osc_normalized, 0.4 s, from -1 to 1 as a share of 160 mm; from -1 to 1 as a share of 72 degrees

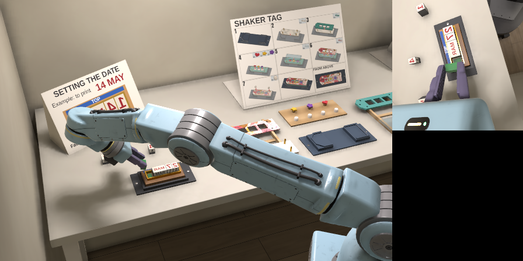R 645 -186 78, -59 -31 -75, -47 88 1, 23. Base. Camera 262 666 885, 21 -77 -60, -97 -26 0

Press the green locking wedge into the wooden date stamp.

[-0.077, -0.007, -0.037, -0.112, 0.181, 0.069, 0.63, 0.000, 0.000, 0.000]
